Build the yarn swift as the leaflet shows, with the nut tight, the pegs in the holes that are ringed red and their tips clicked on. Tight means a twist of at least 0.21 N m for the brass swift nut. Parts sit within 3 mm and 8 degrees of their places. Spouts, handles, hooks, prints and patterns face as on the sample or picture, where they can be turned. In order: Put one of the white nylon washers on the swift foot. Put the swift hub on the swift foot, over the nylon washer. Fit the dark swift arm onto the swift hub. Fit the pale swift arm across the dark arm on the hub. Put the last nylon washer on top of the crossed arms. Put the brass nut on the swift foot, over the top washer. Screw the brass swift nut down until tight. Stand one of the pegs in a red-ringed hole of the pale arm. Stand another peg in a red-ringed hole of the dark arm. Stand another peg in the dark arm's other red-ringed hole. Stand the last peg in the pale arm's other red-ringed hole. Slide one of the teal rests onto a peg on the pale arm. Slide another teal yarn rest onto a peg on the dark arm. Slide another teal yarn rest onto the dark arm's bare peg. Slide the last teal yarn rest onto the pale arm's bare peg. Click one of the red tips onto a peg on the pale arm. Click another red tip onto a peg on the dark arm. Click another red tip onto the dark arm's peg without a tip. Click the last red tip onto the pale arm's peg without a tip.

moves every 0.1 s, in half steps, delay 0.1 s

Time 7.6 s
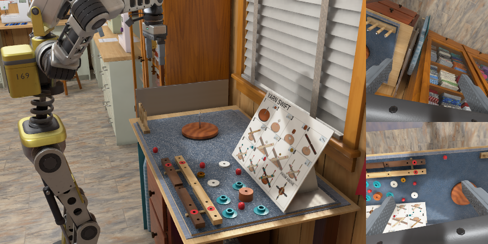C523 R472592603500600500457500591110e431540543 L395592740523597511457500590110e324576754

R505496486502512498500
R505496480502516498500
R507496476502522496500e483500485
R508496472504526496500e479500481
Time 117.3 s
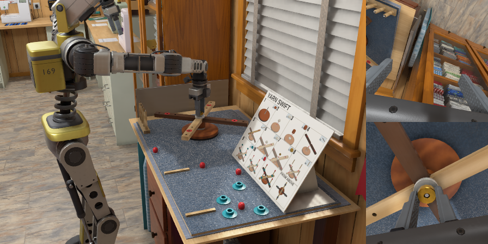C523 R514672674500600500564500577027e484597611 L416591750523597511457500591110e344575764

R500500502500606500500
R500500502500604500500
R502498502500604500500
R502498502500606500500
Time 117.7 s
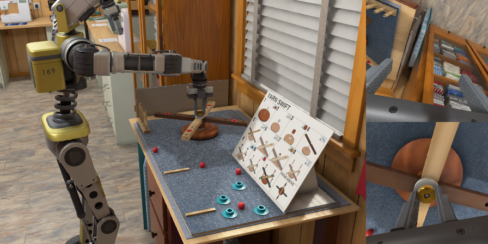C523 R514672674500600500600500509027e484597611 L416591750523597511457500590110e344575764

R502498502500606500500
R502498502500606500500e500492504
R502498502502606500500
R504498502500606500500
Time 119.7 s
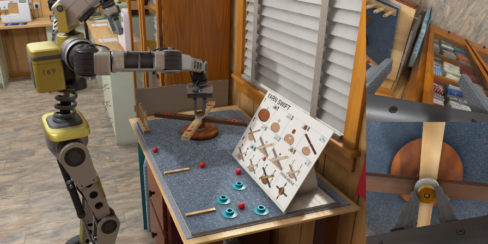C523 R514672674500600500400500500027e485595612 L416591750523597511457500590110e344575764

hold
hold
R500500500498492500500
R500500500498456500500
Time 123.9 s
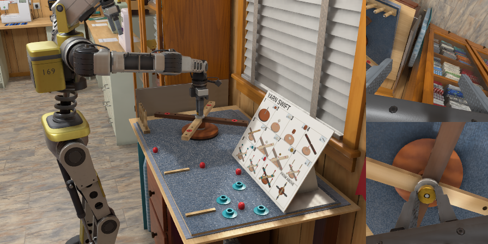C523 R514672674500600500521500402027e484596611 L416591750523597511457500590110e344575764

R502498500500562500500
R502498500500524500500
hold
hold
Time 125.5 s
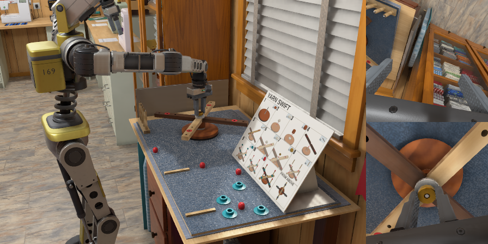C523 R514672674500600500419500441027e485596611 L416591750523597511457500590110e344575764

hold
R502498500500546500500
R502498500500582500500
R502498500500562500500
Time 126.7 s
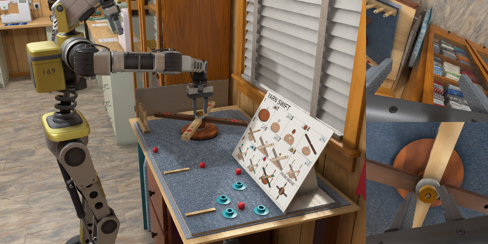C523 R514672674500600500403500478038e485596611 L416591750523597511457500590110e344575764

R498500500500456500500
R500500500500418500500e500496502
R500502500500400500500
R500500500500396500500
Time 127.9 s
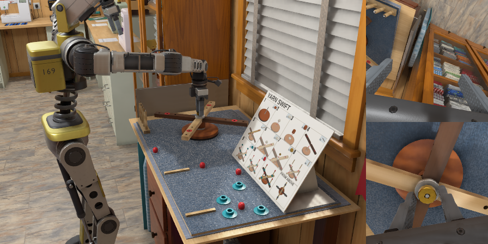C523 R514672674500600500523500403038e485596611 L416591750523597511457500590110e344575764

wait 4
R500500500
hold
hold
R500500500500540502500
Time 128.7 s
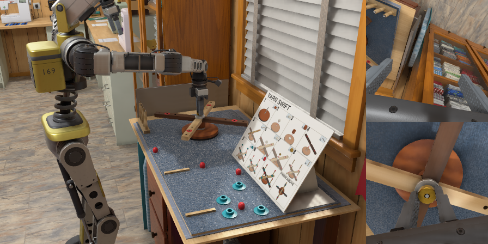C523 R514672674500600500523500403027e485596611 L416591750523597511457500590110e344575764

R500500500500572502500
R500500500500554500500
hold
hold
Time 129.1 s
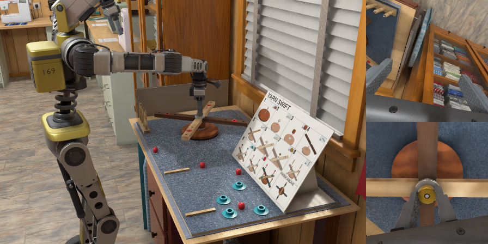C523 R514672674500600500489500401027e484596611 L416591750523597511457500590110e344575764

R500500500500500500500
R500500500500508500500
R500500500500544500500
R500500500500576500500
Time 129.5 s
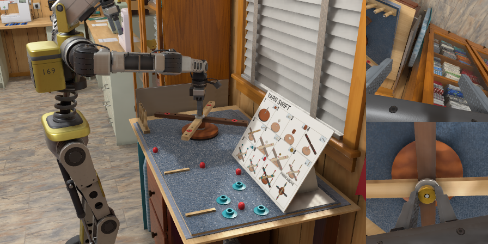C523 R514672674500600500486500401027e484596611 L416591750523597511457500590110e344575764

R500500500500558500500
R500500500500524500500
hold
hold
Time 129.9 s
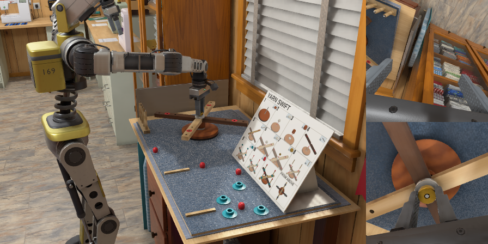C523 R514672674500600500450500413027e484596611 L416591750523597511457500590110e344575764

R500500500500536500500
R500500500500568500500
R500500500500552500500
R500500500500520500500
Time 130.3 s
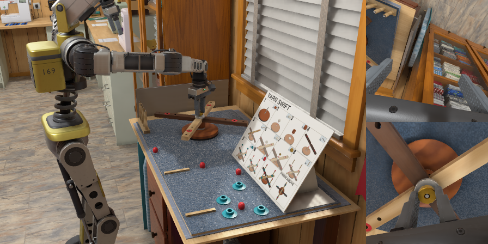C523 R514672674500600500430500428027e484596611 L416591750523597511457500590110e344575764

R502500500500506500500
hold
R502500500500502500515
hold
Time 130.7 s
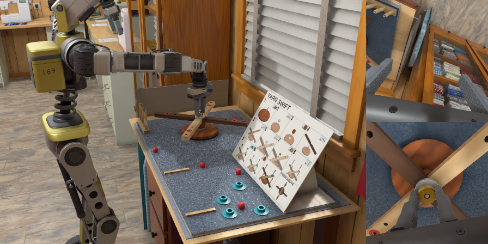C523 R514672674500600500425500434027e484596611 L416591750523597511457500590110e344575764

hold
R498500502
hold
hold
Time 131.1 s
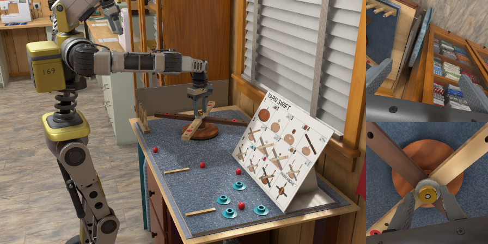C523 R514672674500600500424500434042e484596611 L416591750523597511457500590110e344575764

hold
R496480500
R490460500500496498500e506466492
R476458499500484492500e507460480
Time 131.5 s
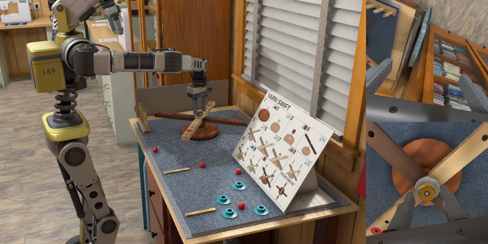C523 R513669674500600500425500434042e485595611 L416592750523597511457500590110e344575764

R458468500497474486500
R448480502495468484500
R446488504495466484500
R446494504497466484500
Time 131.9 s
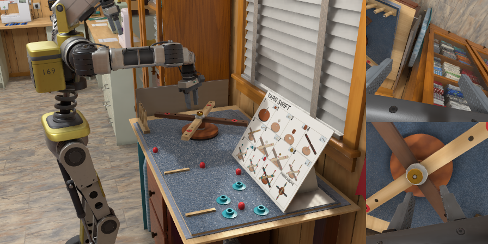C523 R504663674511599499440506421042e486588607 L416591750523597511457500590110e344575764

R446492504497466484500
R446492502497466484500
R444492504497466484500
R444492504495466484500
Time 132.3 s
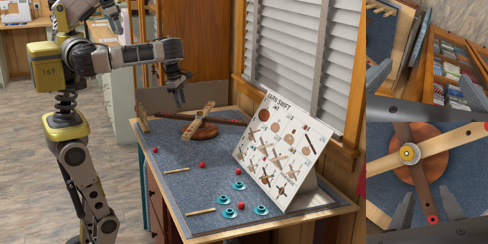C523 R492661675523597502463510408042e486583607 L416591750523597511457500590110e344575764

R444492504495466484497
R446492504497466482500
R444492504497466482500
R444490506497468484500e491480526
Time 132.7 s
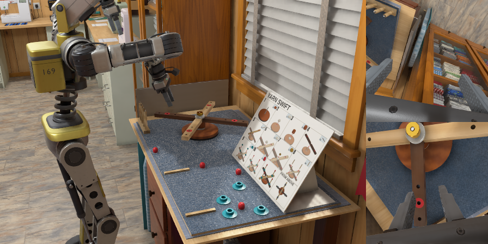C523 R480660676535594507489511401039e485580610 L416591750523597511457500590110e344575764

R444490506495468484496e489480530
R444492504495466484500e487482533
R444492506497466484500e485484535
R444492506497466484500
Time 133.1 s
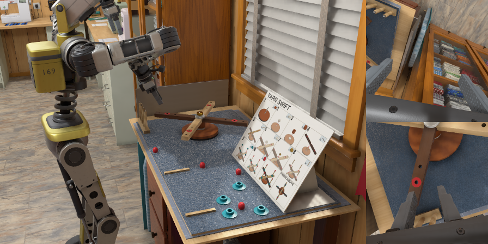C523 R468657677543589514516508402035e482576617 L416592750523597511457500590110e344575764

R442492506495466484495
R444494506497468484500
R448498506497470484500
R464514504498478490500
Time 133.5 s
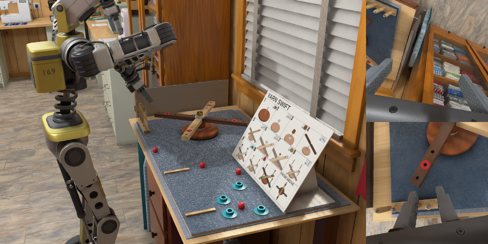C523 R456656679549584524540503409030e478574626 L416591750523597511457500590110e344575764

R480528503498488496500
R494522500500496498500
R498508500
hold
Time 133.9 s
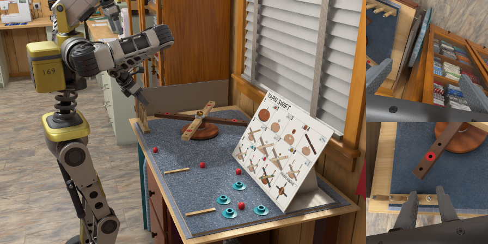C523 R452660679551582528548500412030e476576631 L416591750523597511457500591110e344575764

R500500500
R502504500
R502518500e498504506
R500534502
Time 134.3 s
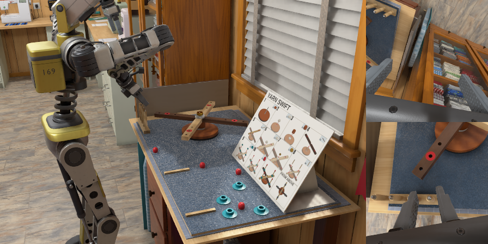C523 R452661679550582527548500412030e476577631 L416591750523597511457500590110e344575764

R500546502
R500554502
R500556500
R500556500
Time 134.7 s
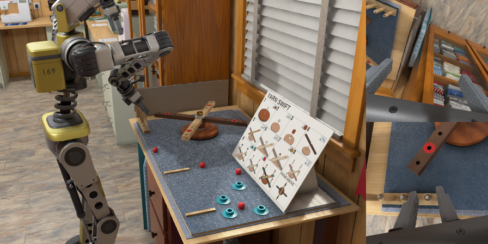C523 R452671680550582527548500412030e475583634 L416592750523597511457500590110e344575764

R500552500e493532512
R500542500
R500524500
hold
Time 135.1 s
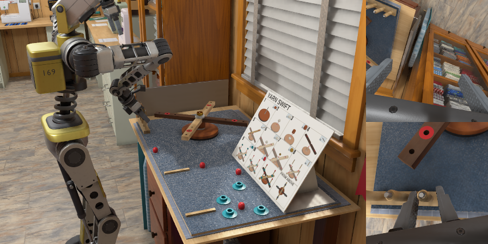C523 R452681680550582527548500412030e473591636 L416591750523597511457500590110e344576764

hold
R498500500500500500470
hold
R500500500
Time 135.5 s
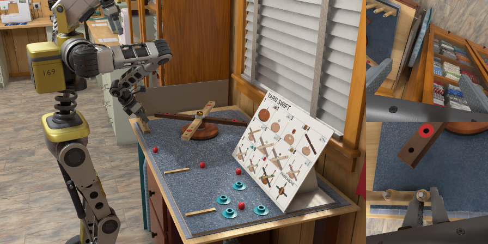C523 R452682680551582527548500412013e473592637 L416591750523597511457500590110e344576764

hold
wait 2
R500480500
R500458500
R500438500
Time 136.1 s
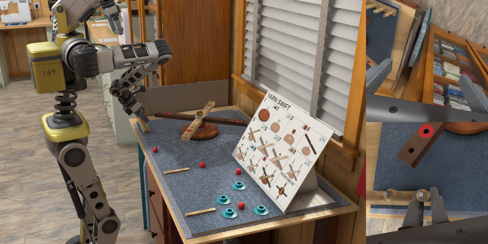C523 R452680680550582528548500412013e474591636 L416592750523597511457500590110e344576764

R502424500e505442486
R512418505500498500500e507432478
R526424511
R553448522500494500500
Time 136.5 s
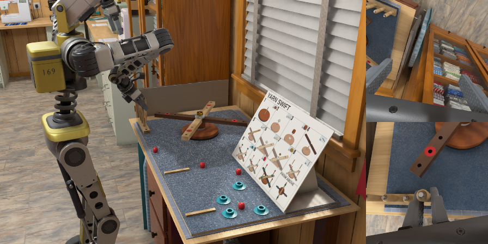C523 R453664680550582528548500412013e475579632 L416591750523597511457500591110e344575764

R577472533500490500500
R594488540500490500500e516482457
R598496542500490500500e513486465
R598498542500488500500e509496476
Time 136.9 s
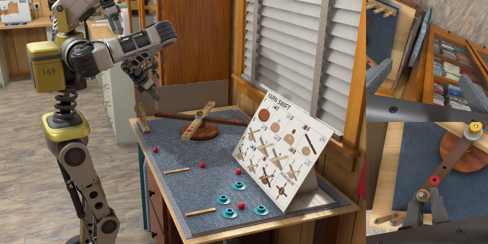C523 R468657686549582530553500415013e479572623 L416592750523597511457500590110e344575764

R598498542500488500500e509504480
R598496542502488500500e507508486
R596498540502488500500e506512494
R598498540500488498500e502516504
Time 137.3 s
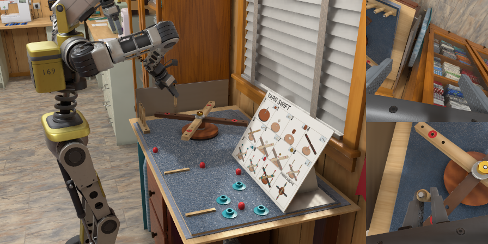C523 R490656696545582534560500420013e481572619 L416591750523597511457500590110e344575764

R598498540500490498500e500522510
R596496542500490500500e499528516
R594496542500488500500
R588498540500488500500
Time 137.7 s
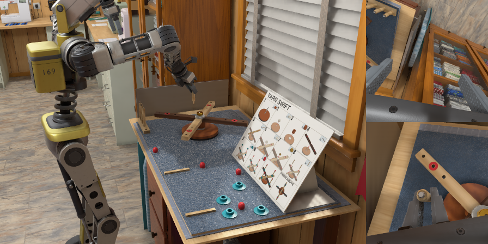C523 R511656704543582538566500425013e481576620 L416591750523597511457500590110e344575764

R578504535500490500500
R551516524
R525526513500496498500
R506518506
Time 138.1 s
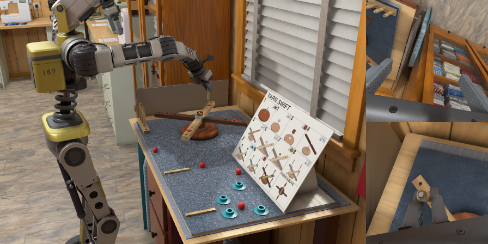C523 R528657711540582541571500430013e479587626 L416591750523597511457500590110e344575764

hold
hold
R500502500
R500502500
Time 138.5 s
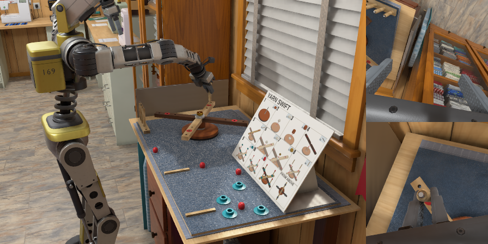C523 R529659712540582541572500431013e479589628 L416591750523597511457500590110e344575764

R496504502
R492508504
R492516504
R496520502
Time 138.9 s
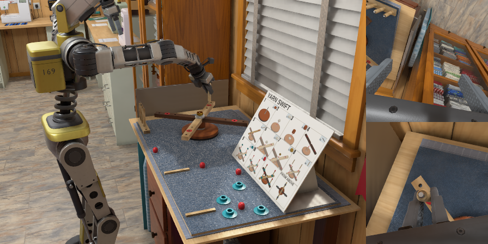C523 R528660713540582541572500431013e479590628 L416591750523597511457500590110e344575764

R500516500
R500508500
hold
R500502500
hold
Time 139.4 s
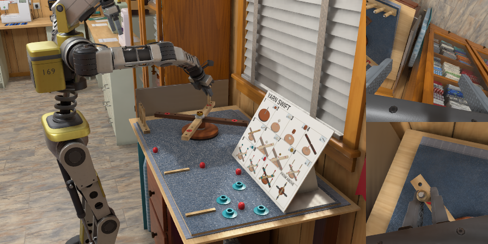C523 R527663713540582541572500431013e478592629 L416591750523597511457500590110e344575764

R500506500
R500512500
R500516500
R500520500
R500520500
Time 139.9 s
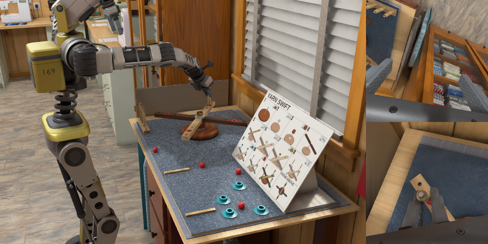C523 R527664713540582541572500431013e478593629 L415591750523597511457500590110e344575764

hold
hold
R500504500
R500500500500500502513
hold
